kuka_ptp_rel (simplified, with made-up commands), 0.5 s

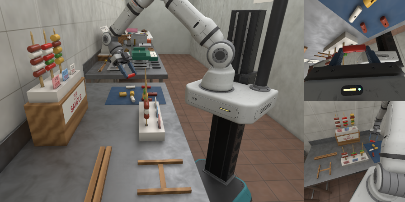R joints 65 43 93 9 83 9, 278 -392 158, -12 62 -77, -98 -20 0, 61. Torso joints 532. Base. Camera 908 454 451, -63 -67 -39, -73 68 1

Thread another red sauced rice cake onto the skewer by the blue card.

PTP_REL {A1 -13.48, A2 -8.73, A3 6.10, A4 -1.56, A5 2.83, A6 -1.33}
GRIP(55.0)
